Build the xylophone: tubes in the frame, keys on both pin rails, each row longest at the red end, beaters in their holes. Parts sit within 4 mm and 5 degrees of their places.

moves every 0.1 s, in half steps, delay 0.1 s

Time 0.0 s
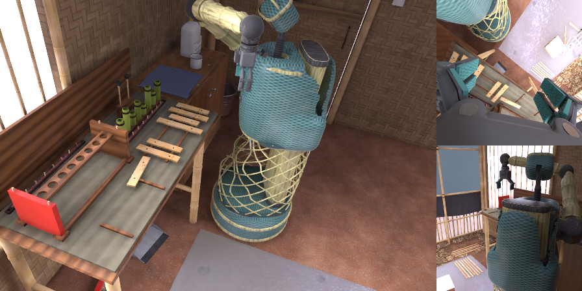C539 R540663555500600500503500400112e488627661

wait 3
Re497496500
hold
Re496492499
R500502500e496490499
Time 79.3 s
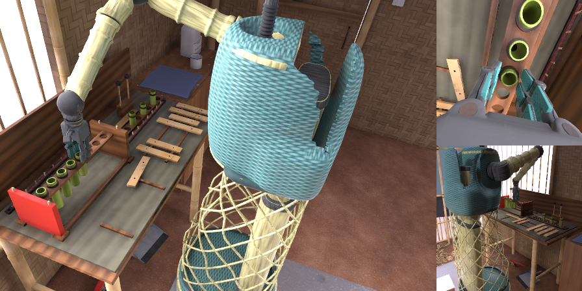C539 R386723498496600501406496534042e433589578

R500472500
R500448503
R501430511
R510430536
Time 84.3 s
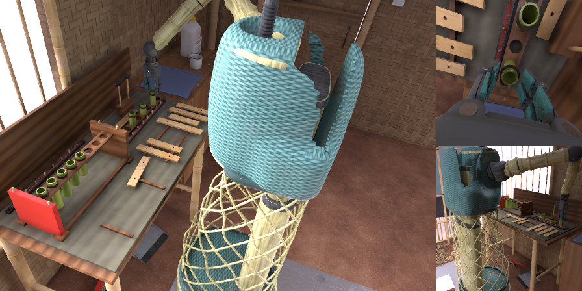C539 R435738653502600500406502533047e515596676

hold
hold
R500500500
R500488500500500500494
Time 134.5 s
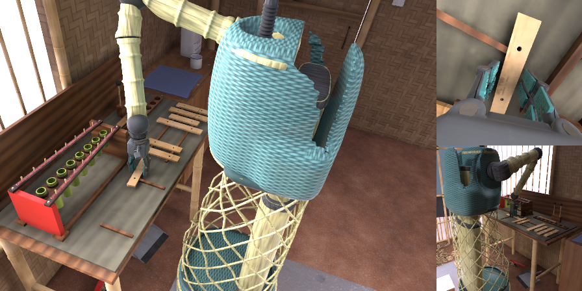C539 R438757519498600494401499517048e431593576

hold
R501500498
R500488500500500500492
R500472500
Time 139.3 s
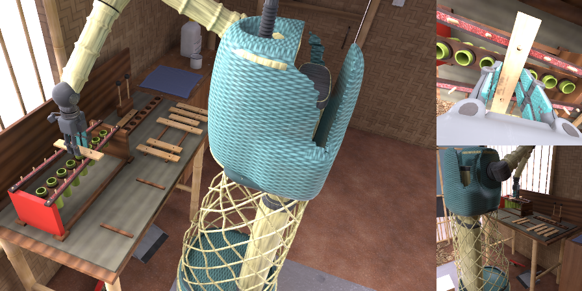C539 R386714498501600501534499594040e438570561

R500492500
R500480500
R503462502
R508444509
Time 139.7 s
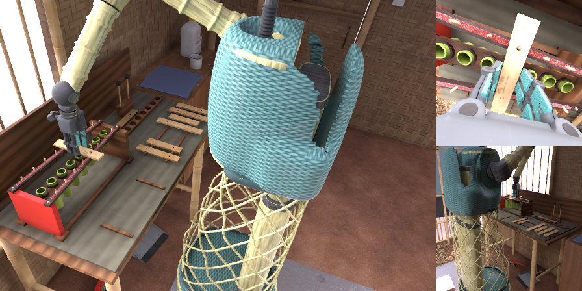C539 R385712498501600501534499594040e439569562

R523440526
R543452549
R562478573500500500509e544440552
R574500590
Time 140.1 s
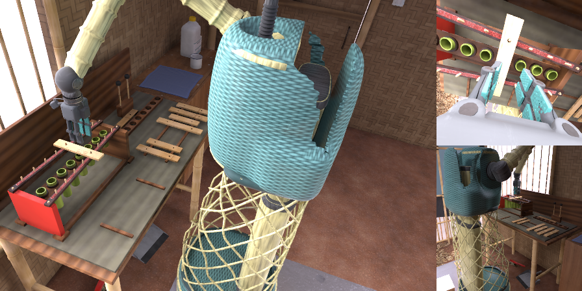C539 R390700504500600501534499594039e445559569

R582514597
R584520598
R582522599e540462549
R584522601e541464545
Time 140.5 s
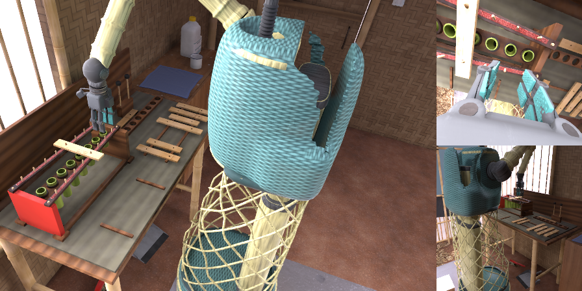C539 R407702524500600500534500594048e454549580

R582520599e541468542
R584520598e539470541
R581520598e539472535
R581522598e535474530
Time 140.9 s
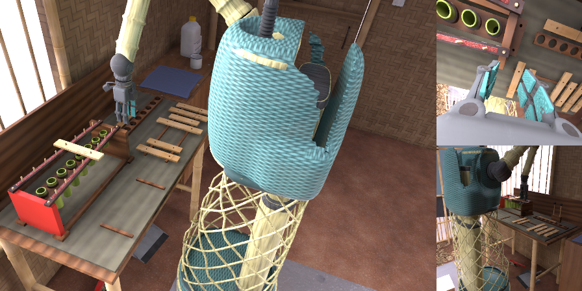C539 R428706548500600500534500594048e464541590

R584524598e531478522
R584526598e524480508
R579530591e512484491
R567530580e496492466
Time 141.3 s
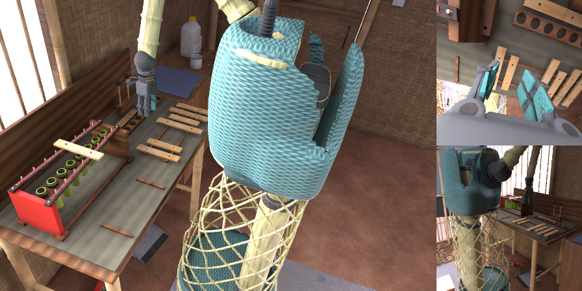C539 R443710567500600500534500594048e467538592

R562532573502500497500e474500422
R550530556e458510384
R538526539e456522390
R530524533e466526430
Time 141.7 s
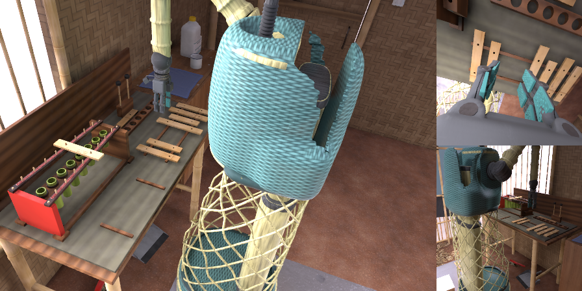C539 R457716583501600500534500594048e461539575

R530524536e472528458
R531526539e472532471
R537540547e460550487
R551560558e444580510
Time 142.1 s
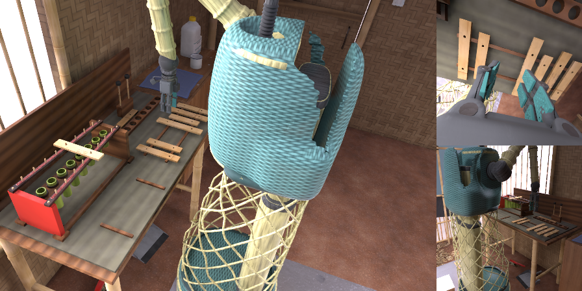C539 R463721591501600500534499594048e453547563

R552578560
R541584552e444602533
R528580532e461586538
R518570516e468576518
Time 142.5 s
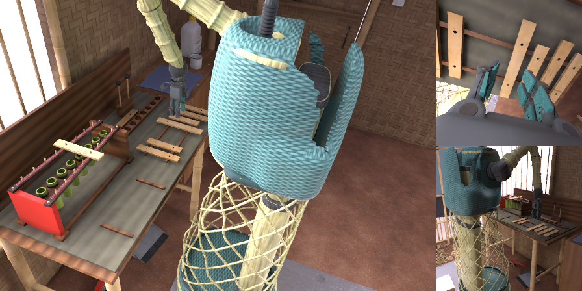C539 R473735603501600501534499594048e440568567

R509552507e476558499
R500532500e486532495
R498518499e493512492
Re499500494
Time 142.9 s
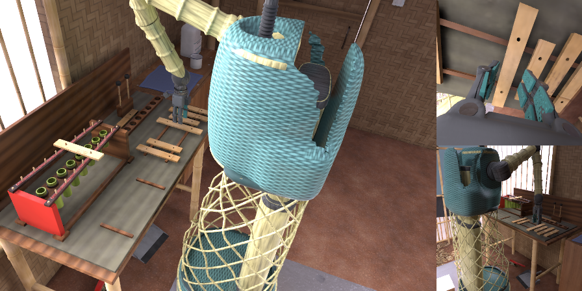C539 R475747605501600501534499594048e434582570

hold
hold
R500510497
R500520497
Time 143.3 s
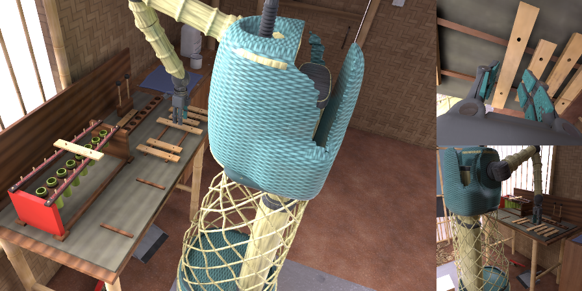C539 R475747606501600501534498594048e433583570

R498528499
R497532500
R500530500
R501526498
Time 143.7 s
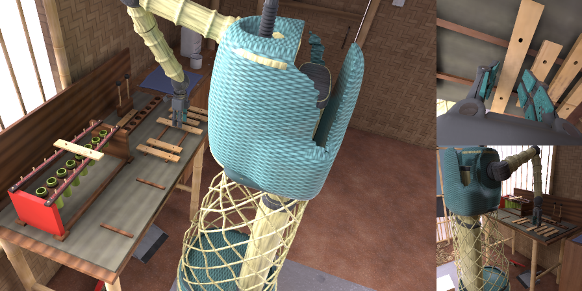C539 R475752605501600501534498594048e431589569

R500516500499500502500
R501506498499500502482
hold
R500500500
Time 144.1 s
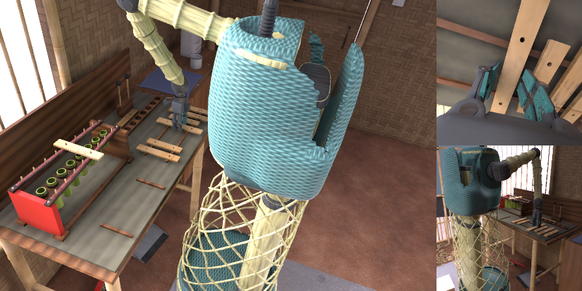C539 R475756605501600501534499594047e430593569

hold
R500500500
R500488500500500500492
R498472499
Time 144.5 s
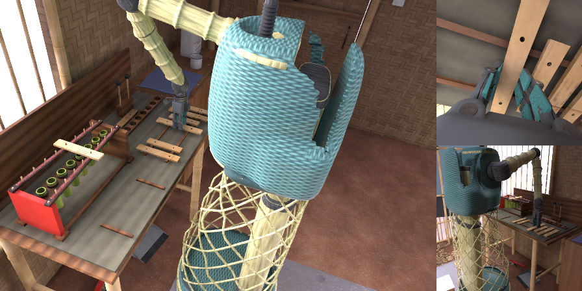C539 R475756605501600501534499594036e430593569

R498446496
R494424488
R485410473
R473404459
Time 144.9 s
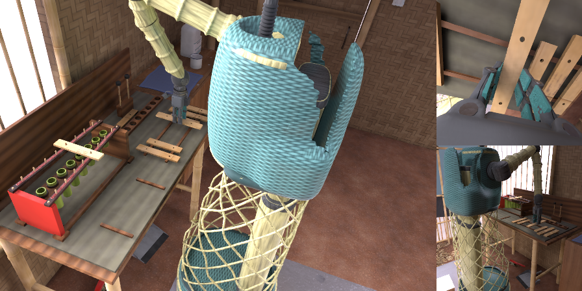C539 R474742604501600501534499594035e438573568

R460408441
R451420426
R442432415
R436442407
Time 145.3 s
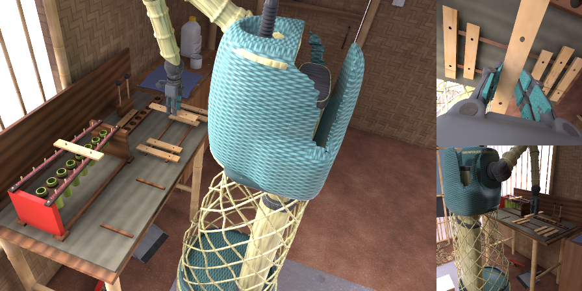C539 R466725592501600501534499594035e450552566

R429452402
R429462399
R427468395
R427472395
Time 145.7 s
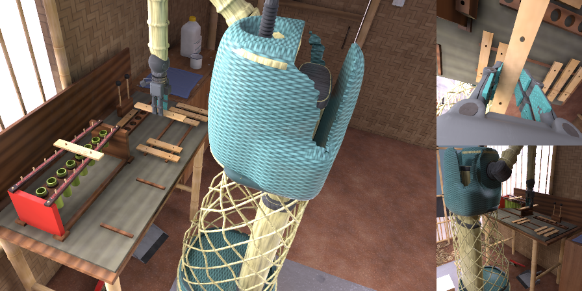C539 R452714572501600501534498594035e462537572

R425474394500500500500
R428478394
R428478394e493506489
R428478396e491508483
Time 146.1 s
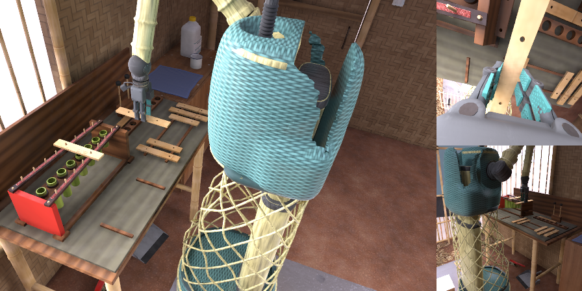C539 R437708549501600502534498594035e463537573

R430476395
R430476395
R428478396
R428478396e480518464
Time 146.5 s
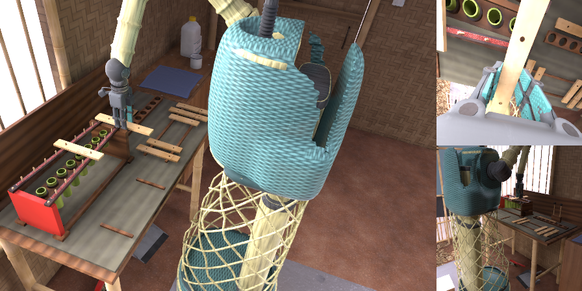C539 R421702527502600502534498594035e460540568

R428478396e478520460
R430478395e471534482
R427476395e465542486
R427478398e462550491
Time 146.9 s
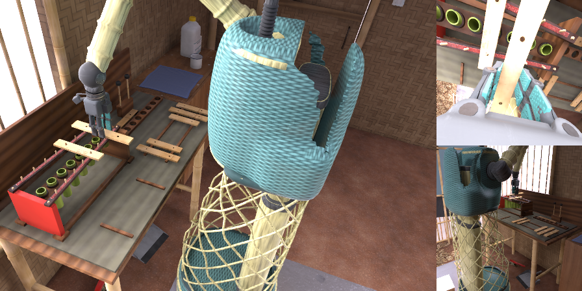C539 R406696504502600502534498594035e453546561

R430478398e462552481
R430480395e459562478
R428484394e458570473
R427494395e455582463
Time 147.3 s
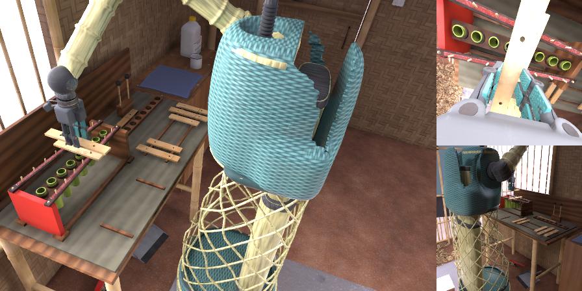C539 R390691482502600501534498594035e444559556

R427506398e453594459
R432518402e458598450
R442538415e464602452
R457552434e473592456
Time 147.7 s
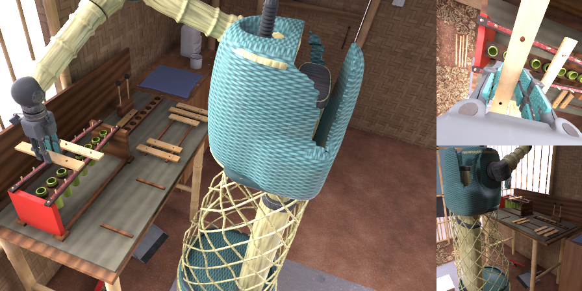C539 R375691460502600502534498594035e434580547

R472560458e477586477
R485560481e483566492
R495548494e492534497
R501530498e497514498
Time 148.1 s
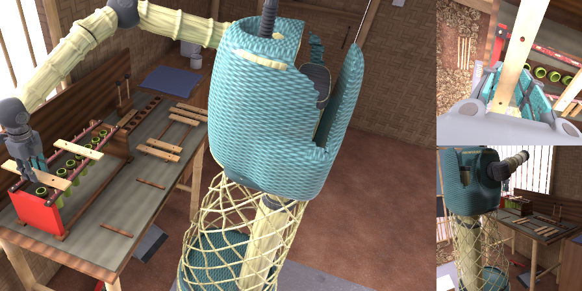C539 R368702449502600501534498594035e429599540

R501514498
hold
hold
R502508501
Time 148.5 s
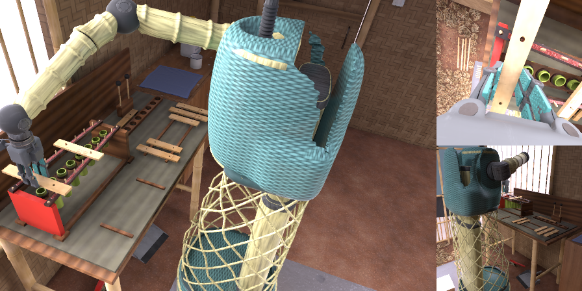C539 R368706449501600501534498594035e429601540

R502514501
R501516498499500502500
R500516500
R502516501e498508506
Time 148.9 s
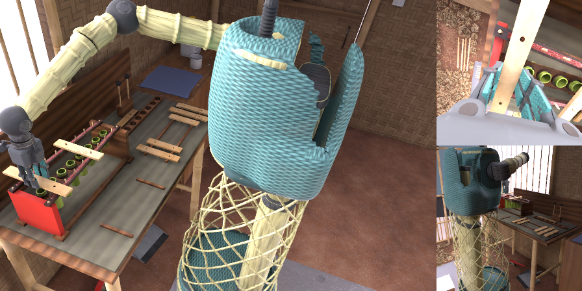C539 R368708449501600501534499594035e428603540

R502516501e494520508
R500518500e494524511
R500520500e494526511
R499520502e496516505
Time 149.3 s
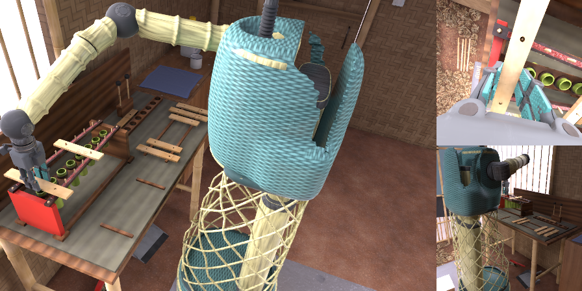C539 R368712449501600501534499594035e427607541

R499516502
hold
hold
R501508498500502500510
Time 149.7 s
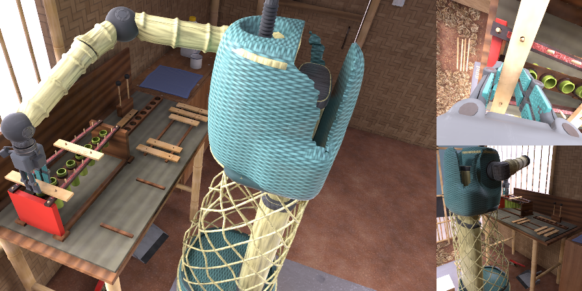C539 R368714449501600501534499594035e427610542

R501508498500502500504
R500502500500500500500
R500486500
R502472501
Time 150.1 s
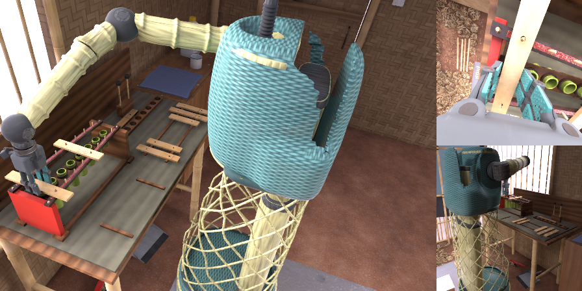C539 R368715449501600501534499594040e427610542

R502452504
R503434512500498500500
R507430536500492500500
R515442562500486500500
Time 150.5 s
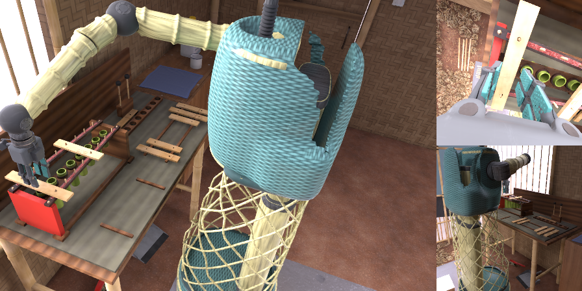C539 R368705450501600501534499594040e428604545

R519462590500480500500
R523484611500474500473
R524500622500470497500
R526510624500466497500
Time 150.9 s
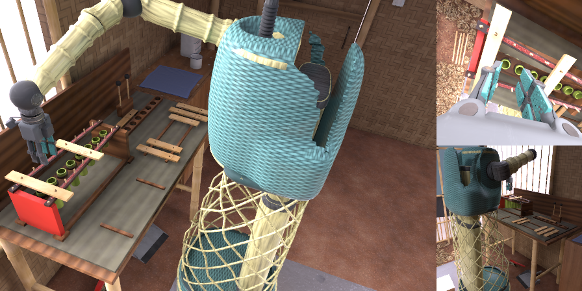C539 R372696468500600501520499598038e429594563

R524514622501464498500
R526516624501462498500
R525514621501460498500
R525514621501458498500
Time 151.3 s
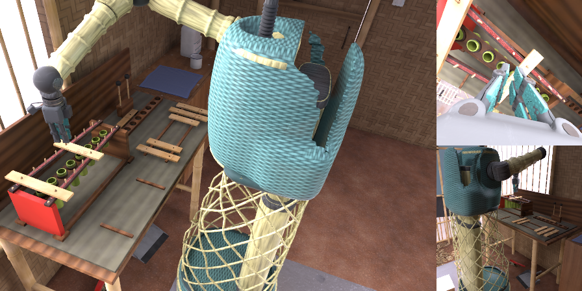C539 R377698495500600500494500600013e434592588

R527514622501458498500
R526514624501458498500
R524514620501458498500
R524514620500456500500
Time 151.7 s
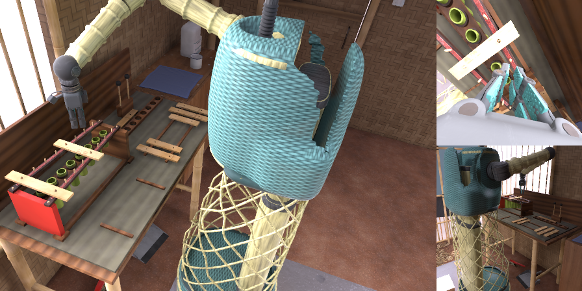C539 R383700521501600501463500593013e443593612

R524516620500456500500
R525518621501458498500
R525520621501460498500
R525524618501462498500
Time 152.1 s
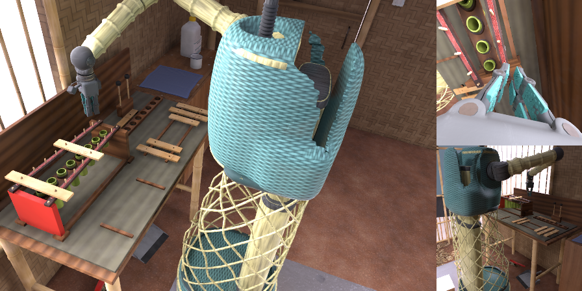C539 R388703547501600500435500576013e455595632

R525530618501462498500
R523534617500464500500
R523542614500468500500
R523552607503472500500
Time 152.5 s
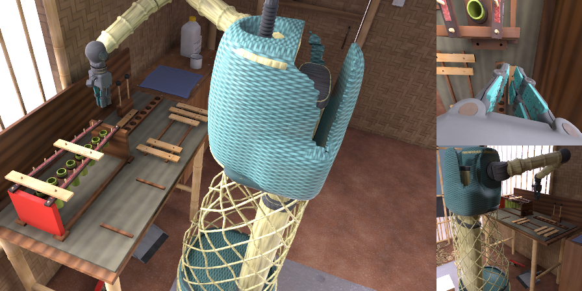C539 R394709573501600500417501555013e469599649

R520562594503476500500
R516570583501480498500
R513578565500486500500e528544529
R509582547500490500500
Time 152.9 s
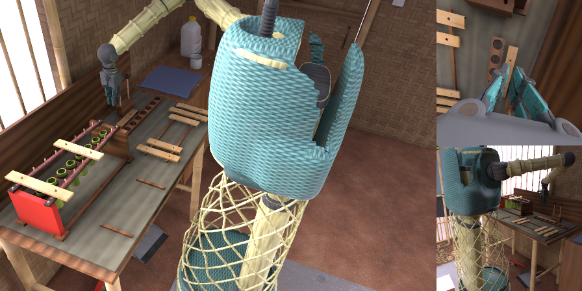C539 R399724596502600501407501537013e480609661

R505586526
R501588511502498501500
R502578501
R500562500
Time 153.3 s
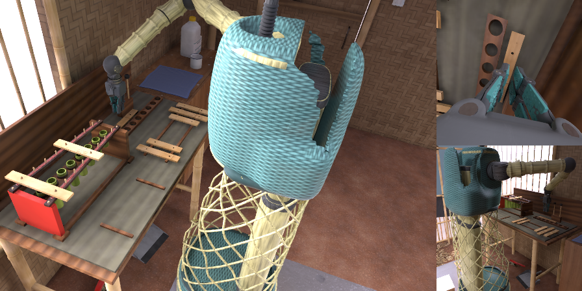C539 R400740601502600500406502534013e479617661

R500542497
R501526498
R498510499
hold
